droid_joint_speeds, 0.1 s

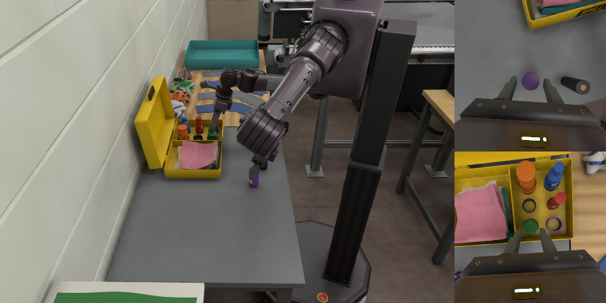R joints 8 -4 -29 92 10 -83 -3, 509 -5 110, 28 12 -95, 39 -92 0, 39. L joints 31 70 -94 134 -21 -62 112, 249 196 79, 31 1 -95, 4 -100 0, 56. Torso joints 852. Base. Camera -88 1172 905, 34 -74 -59, -91 -41 -2

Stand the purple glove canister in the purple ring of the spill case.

[-0.07, 0.07, -0.05, 0.28, -0.01, -0.18, -0.01, 0.61, -0.01, -0.06, -0.09, -0.14, 0.23, 0.06, -0.18, 0.49, 0.000, 0.000, 0.000, 0.00]
